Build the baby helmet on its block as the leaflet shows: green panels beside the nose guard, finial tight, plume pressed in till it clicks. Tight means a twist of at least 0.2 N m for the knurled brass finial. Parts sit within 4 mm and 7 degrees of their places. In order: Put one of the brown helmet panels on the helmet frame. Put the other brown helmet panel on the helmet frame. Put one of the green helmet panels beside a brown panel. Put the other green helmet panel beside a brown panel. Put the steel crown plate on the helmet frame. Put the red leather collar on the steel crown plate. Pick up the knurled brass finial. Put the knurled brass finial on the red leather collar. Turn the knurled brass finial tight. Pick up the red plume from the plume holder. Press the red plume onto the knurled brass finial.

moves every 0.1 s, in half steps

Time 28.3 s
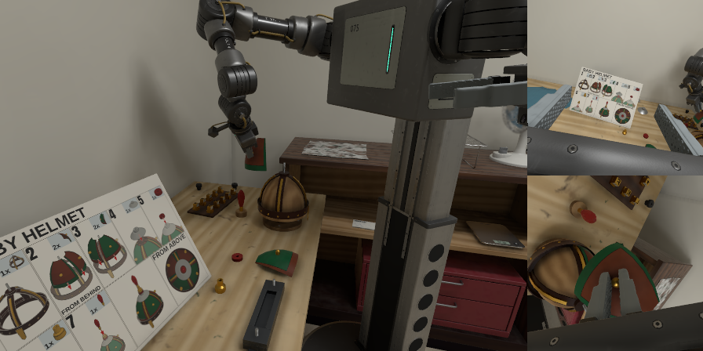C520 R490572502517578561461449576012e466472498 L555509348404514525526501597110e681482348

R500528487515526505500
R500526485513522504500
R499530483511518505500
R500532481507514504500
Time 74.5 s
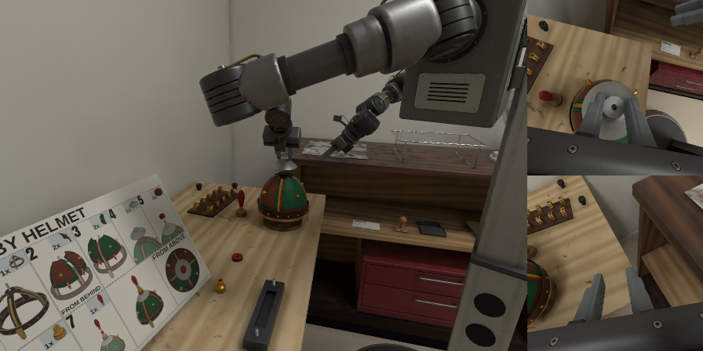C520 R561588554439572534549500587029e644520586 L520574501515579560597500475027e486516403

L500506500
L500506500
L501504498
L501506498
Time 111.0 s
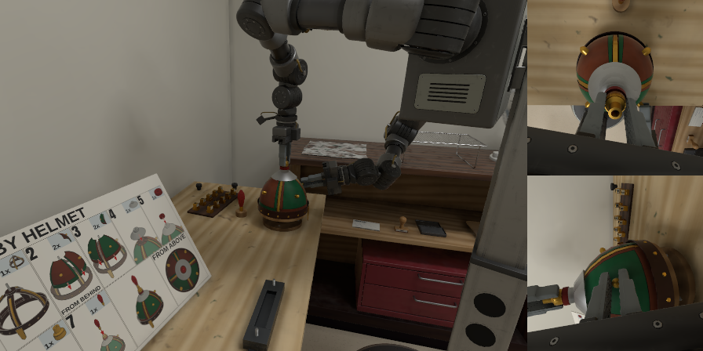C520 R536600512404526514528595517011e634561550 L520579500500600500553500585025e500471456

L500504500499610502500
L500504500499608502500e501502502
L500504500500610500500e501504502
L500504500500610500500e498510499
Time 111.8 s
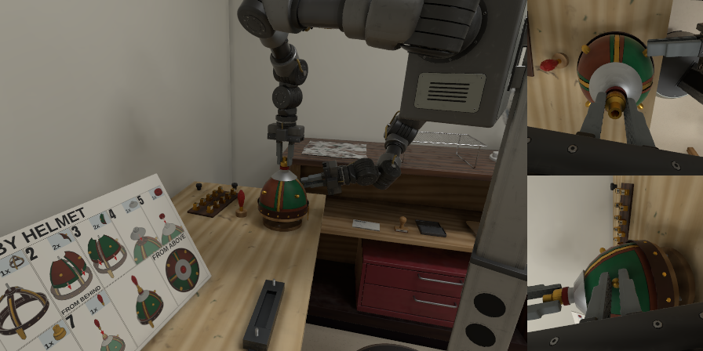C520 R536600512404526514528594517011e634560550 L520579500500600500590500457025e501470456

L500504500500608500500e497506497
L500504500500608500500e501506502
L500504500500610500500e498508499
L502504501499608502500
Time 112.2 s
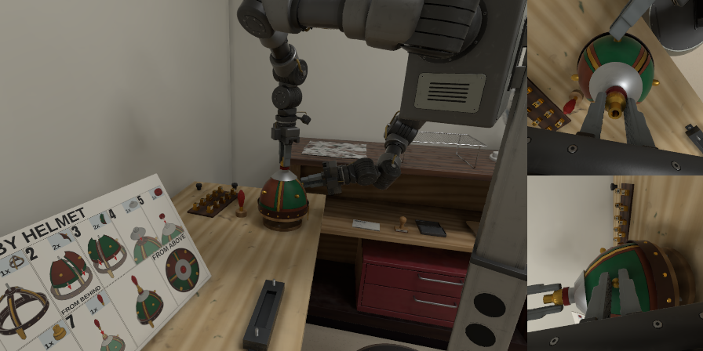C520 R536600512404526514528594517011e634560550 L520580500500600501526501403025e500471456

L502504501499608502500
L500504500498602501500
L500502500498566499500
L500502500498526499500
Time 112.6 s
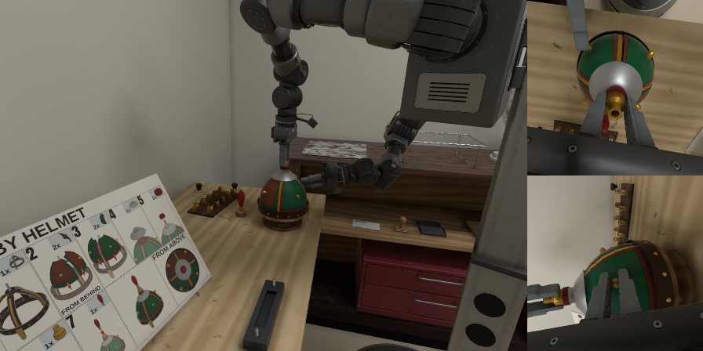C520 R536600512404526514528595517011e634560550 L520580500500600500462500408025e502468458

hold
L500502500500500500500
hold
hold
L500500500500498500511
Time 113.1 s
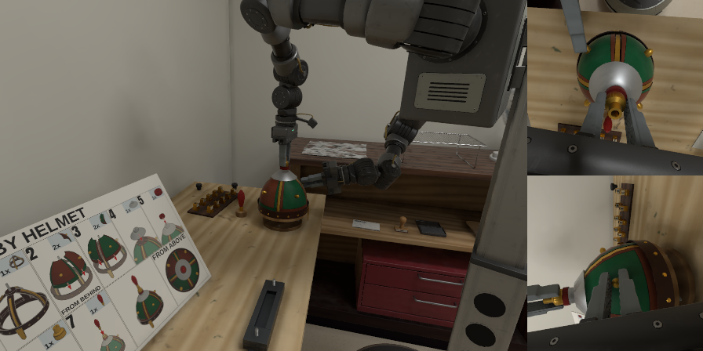C520 R536600512404526514528595517011e634560550 L520580500500600500459500409025e503467458

L500500500500492500500
L500500500500456500500
L500498500500418500500
L500498500500396500500
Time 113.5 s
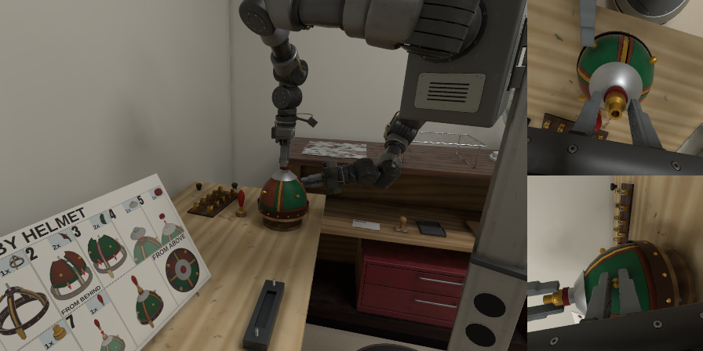C520 R536600512404526514528594517011e634560550 L520579500500600500487500401036e501469457

L501500498500392500500
L500502500502392501500
L500500500502392501500
L500500500500392500500
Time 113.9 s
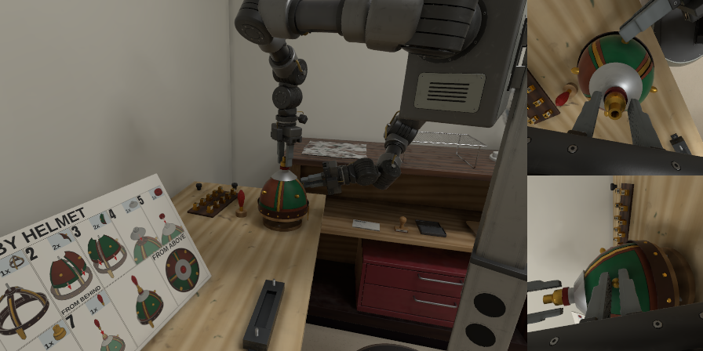C520 R536600512404526514528594517011e634560550 L520579500500600500560500420036e499475454

L502500501501392498500
L502500501500392500500
L500500500500392500500e495516494
L500500500500392500500
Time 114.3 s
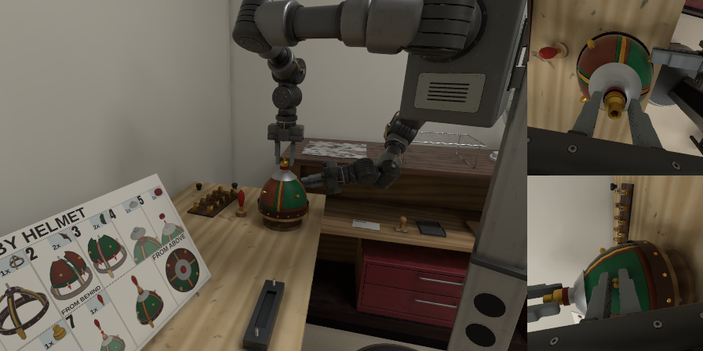C520 R536600512404526514528594517011e634560550 L520579500500600500599500484036e497480453

L500500500500392500500
L502500501500392500500
L500500500502390501500
L501500498500392500500
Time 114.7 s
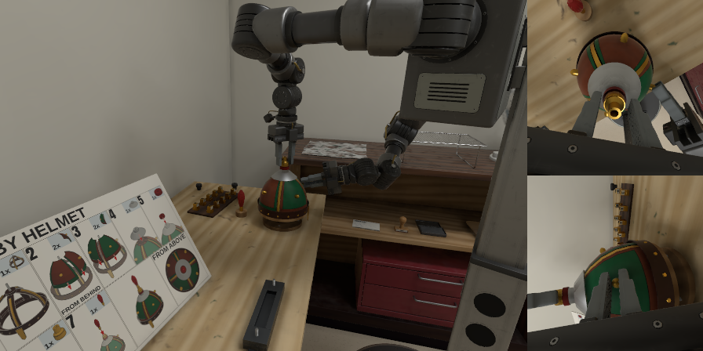C520 R536600512404526514528594517011e634560550 L520579500500600500582500557036e496484451

L500500500500392500500e499504496
L500500500500390500500e501496502
L500500500500392500500
L502500501500392500500e501500502
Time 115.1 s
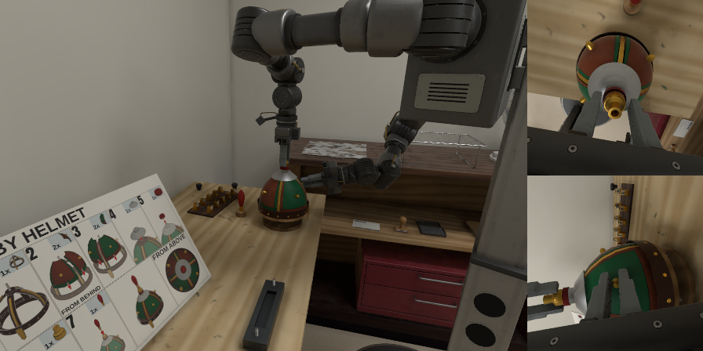C520 R536600512404526514528595517011e634560550 L520579500500600500519500598036e495486450

L501500498500392500500
L500498500500390500500e501498502
L501502498501390498500e499494502
L499500502500392500500
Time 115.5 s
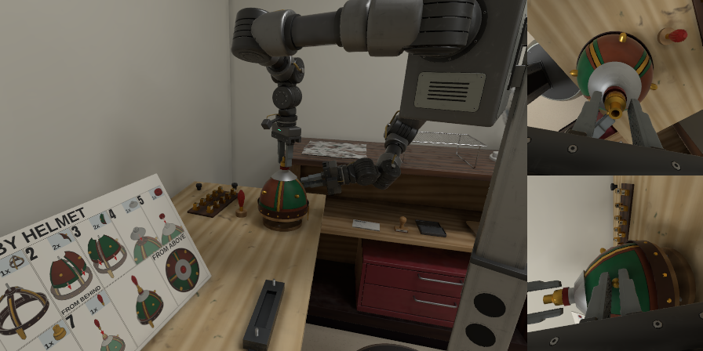C520 R536600512404526514528595517011e634560550 L520580500500600500454500589036e496485451

L500500500500392500500e500502500
L500500500500392500500e500502500
L501498498500390500500e500496500
L501500498501390498500e499492502
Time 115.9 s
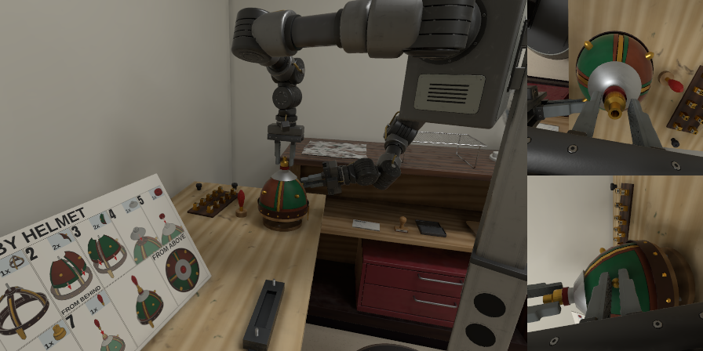C520 R536600512404526514528595517011e634561551 L520580500500600500403500523036e496486451

L500498500500398500500
L500500500500434500500
hold
hold
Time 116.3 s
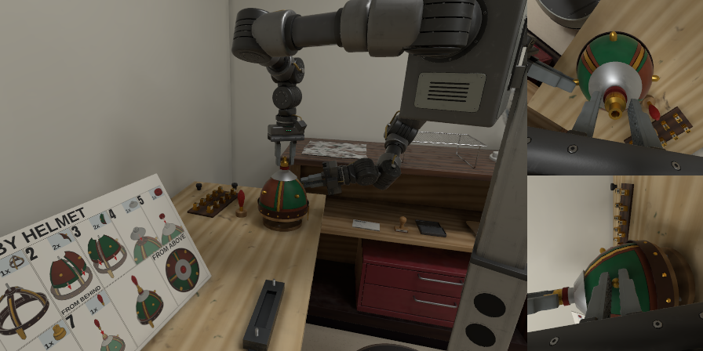C520 R536600512404526514528594517011e634560550 L520580500500600500403500474036e496486451

L500500500500500500477
hold
hold
hold
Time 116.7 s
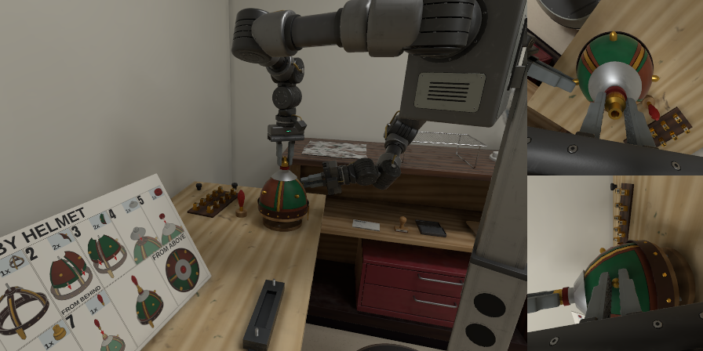C520 R536600512404526514528594517011e634560550 L520580500500600500403500474025e496486451

hold
hold
L500500500500508500500
L500500500500542500500
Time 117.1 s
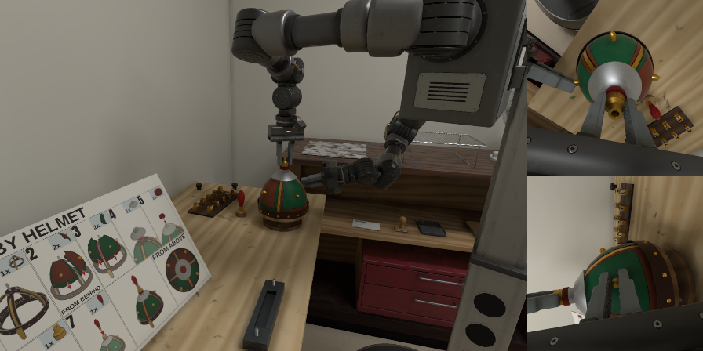C520 R536600512404526514528594517011e634560550 L520580500500600500403500476025e496486451

L500502500500582500500
L500502500500604500500e504476507
L500502500500610500500
L500502500500608500500
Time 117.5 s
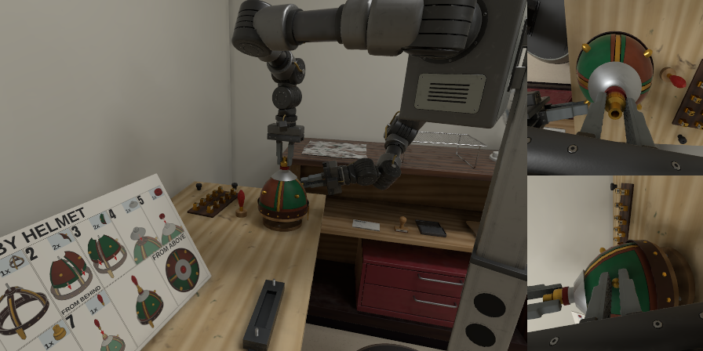C520 R536600512404526514528595517011e634560550 L520580500500600500413500549025e496482452

L500502500500610500500e506474508
L500502500500608500500
L500502500499608502500
L500502500499610502500
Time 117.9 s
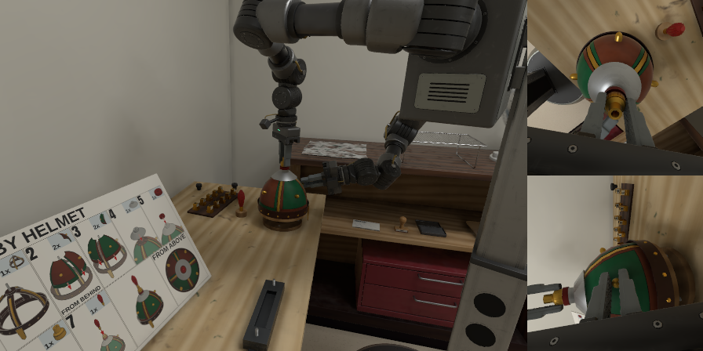C520 R536600512404526514528594517011e634560550 L520580500500600500471500596025e498477454

L500502500500608500500e511476512
L500502500500608500500
L500502500500608500500
L500502500500608500500
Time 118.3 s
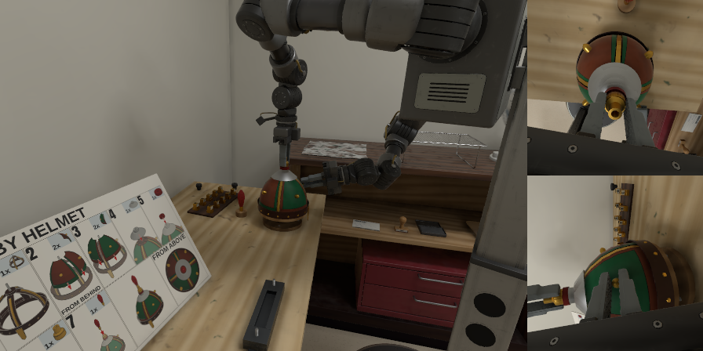C520 R536600512404526514528595517011e634560550 L520580500500600500546500589025e500472456

L500502500499608502500e505496506
L500502500499610502500
L500502500500610500500e500502500
L500502500500608500500
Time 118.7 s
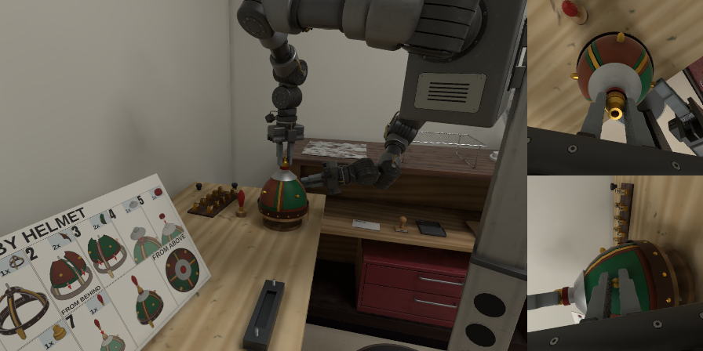C520 R536600512404526514528594517011e634560550 L520580500500600500591500541025e501471456

L500502500500608500500e497506497
L500502500499608502500
L500502500499610502500e498508499
L500502500499610502500
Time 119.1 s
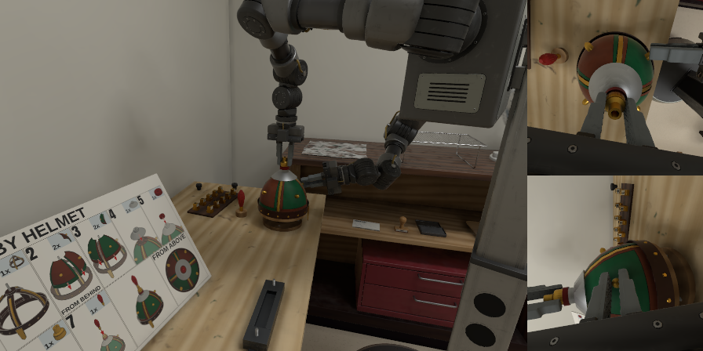C520 R536600512404526514528594517011e634560550 L520580500500600500590500457025e501471456

L500502500500610500500e500502500
L500502500500608500500e500502500
L500502500500608500500e497506497
L500502500499608502500e501502502
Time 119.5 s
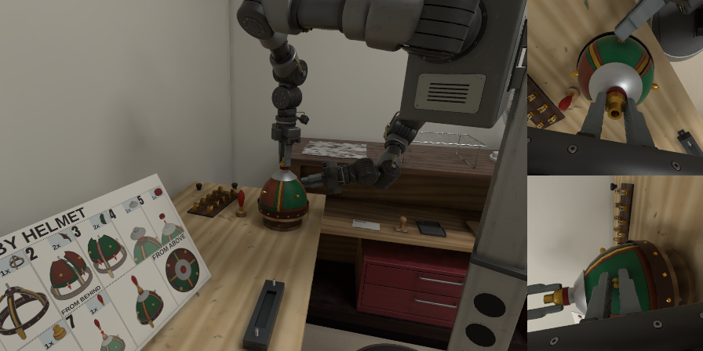C520 R536600512404526514528594517011e634560550 L520580500500600500535500406025e500471456

L500502500499610502500
L500502500499610502500
L500502500500602500500
L500502500500564500500
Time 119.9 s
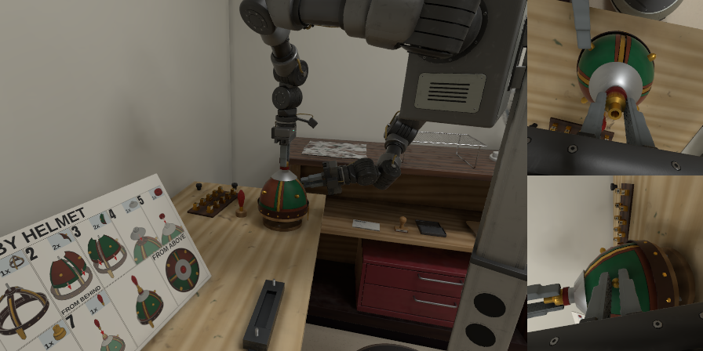C520 R536600512404526514528595517011e634560550 L520580500500600501470501405025e502468458

L500502500500528500500
hold
hold
L500500500500498500512
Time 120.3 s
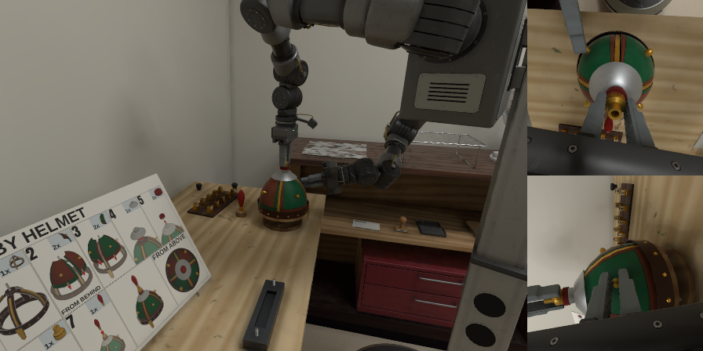C520 R536600512404526514528594517011e634560550 L520580500500600501458501409025e503467458

L500500500500492500500
L500500500500456500500
L500498500500416500500
L500498500500396500500
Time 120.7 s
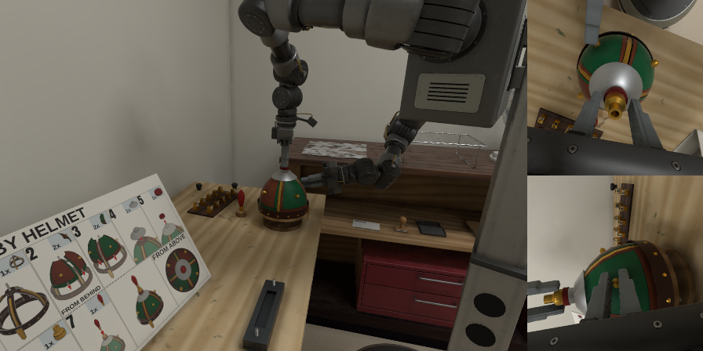C520 R536600512404526514528594517011e634560550 L520580500500600500496500400037e501469457

L500500500500392500500
L500500500500392500500
L500500500500392500500
L500500500500392500500e490520491
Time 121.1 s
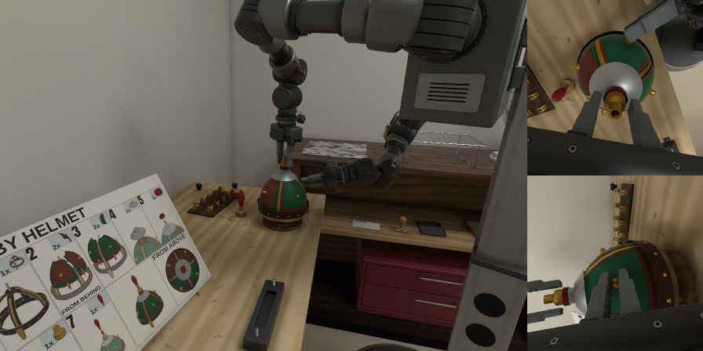C520 R536600512404526514528594517011e634560550 L520580500500600500567500426037e499475455

L502500501502392501500
L502500501502392501500
L501500498500392500500
L498500499501390498500
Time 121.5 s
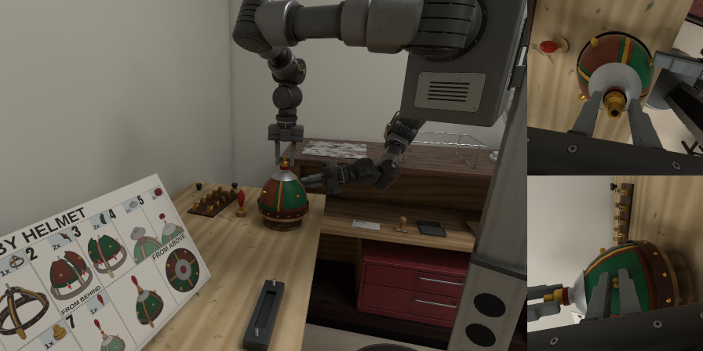C520 R536600512404526514528594517011e634560550 L520580500500600500600500493037e497480453

L500500500500390500500
L500500500500392500500e495518496
L502500501500392500500
L500500500500392500500
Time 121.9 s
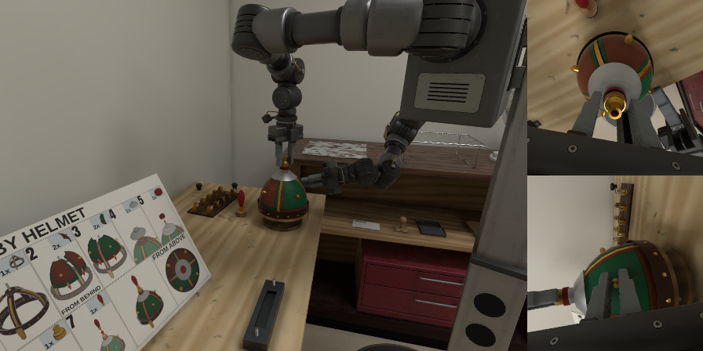C520 R536600512404526514528594517011e634560550 L520580500500600500577500564037e496484451

L500500500500392500500e497516495
L500500500500390500500e500502500
L500500500500392500500
L502500501500392500500e501496502
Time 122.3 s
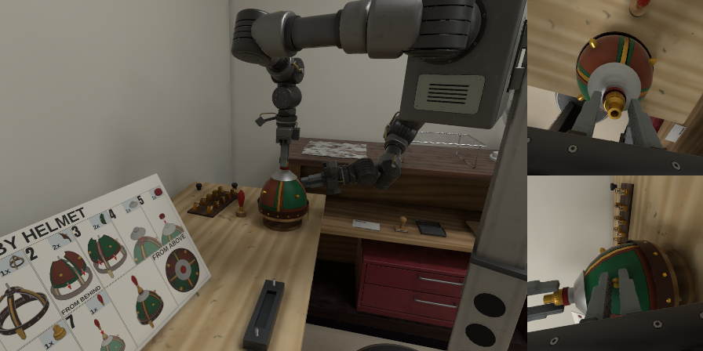C520 R536600512404526514528594517011e634561551 L520580500500600500510500600037e496486451

L502500499500392500500e501494502
L500498500500392500500
L501500498500392500500e500498500
L500500500500392500500
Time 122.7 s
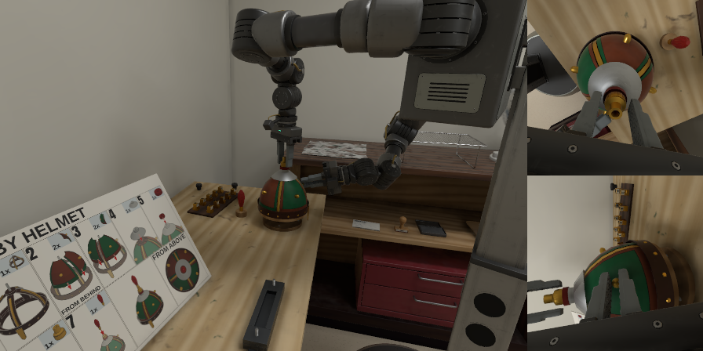C520 R536600512404526514528594517011e634560550 L520580500500600500438500578037e496486451

L500500500500390500500e500502500
L500500500500392500500e501494498
L500500500502392501500
L502500501500392500500e502492501
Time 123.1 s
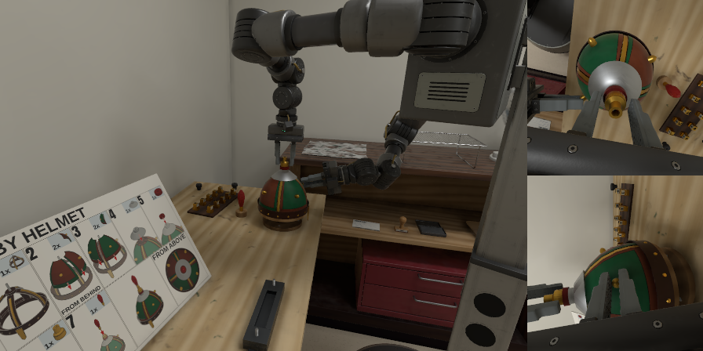C520 R536600512404526514528595517011e634560550 L520580500500600500401500513037e496486451

L501500498501398498500
L498498499500434500500
L501500498500474500500
hold
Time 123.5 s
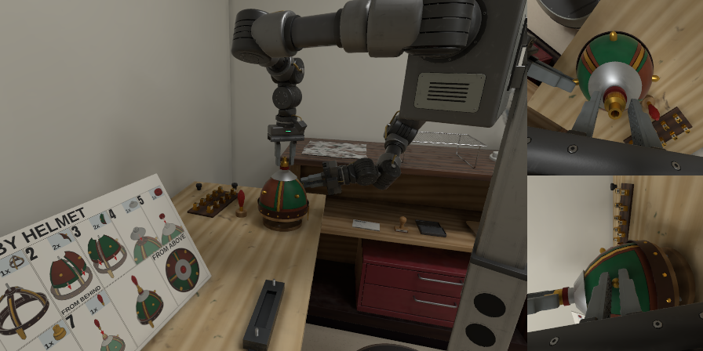C520 R536600512404526514528594517011e634560550 L520580500500600500403500474037e496486450

L502500501500500500477
hold
L500500500
hold
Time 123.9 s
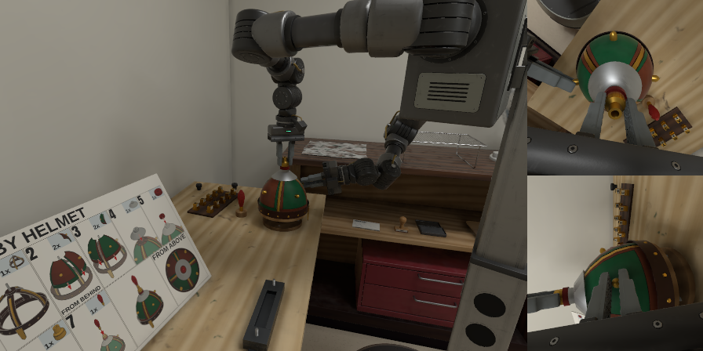C520 R536600512404526514528595517011e634560550 L520580500500600500403500474025e496486450

hold
hold
L500500500500508500500
L500502500500546500500e503484505
L500502500500586500500
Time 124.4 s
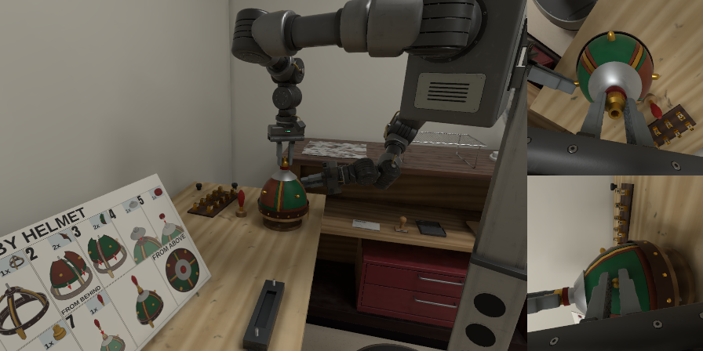C520 R536600512404526514528594517011e634560550 L520580500500600500401500486025e496485451

L500504500500610500500
L500504500500614500500
L500504500499616502500e507476511
L500504500499614502500
